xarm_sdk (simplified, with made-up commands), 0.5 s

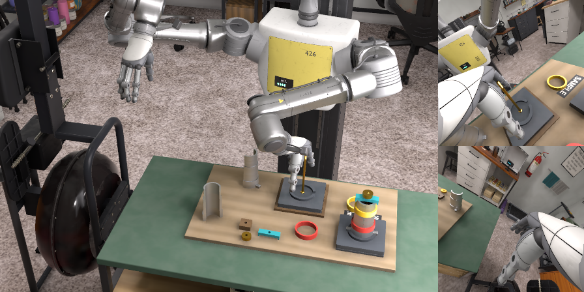R 594 -320 1121, 0 0 -100, 100 0 0, 104, tips 9 -10 133, 25 112 135, 7 113 135, -11 113 131. L 595 169 957, -5 20 -98, 99 -9 -7, 71, tips 9 10 133, 16 -107 136, 7 -47 80, -11 -44 71. Base. Camera 1946 521 2029, -75 -33 -58, -40 92 -1
right.set_servo_cartesian([593.9, -320.1, 1121.3, -179.8, -0.1, 90.0])
right.set_gripper_position(850)
right.move_thumb(8.8, -10.0, 133.1)
right.move_index(24.9, 112.3, 134.9)
right.move_middle(6.5, 112.7, 135.3)
right.move_ring(-11.4, 113.1, 131.3)
left.set_servo_cartesian([594.5, 168.6, 957.2, -175.9, -10.9, 84.1])
left.set_gripper_position(581)
left.move_thumb(8.8, 9.9, 132.8)
left.move_index(16.3, -107.3, 135.7)
left.move_middle(6.7, -47.0, 80.0)
left.move_ring(-10.8, -43.6, 71.2)
base.move(0.0, 0.0, 0.0)

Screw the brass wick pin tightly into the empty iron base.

right.set_servo_cartesian([594.0, -319.7, 1121.3, -179.8, 0.0, 90.0])
right.move_thumb(8.8, -9.9, 133.1)
right.move_index(24.9, 112.2, 134.9)
left.set_servo_cartesian([595.7, 168.8, 956.4, -175.8, -10.9, 128.8])
left.set_gripper_position(397)
left.move_thumb(12.1, -9.1, 132.0)
left.move_index(16.4, -99.0, 135.8)
left.move_middle(6.6, -47.1, 80.5)
left.move_ring(-10.8, -43.7, 71.3)
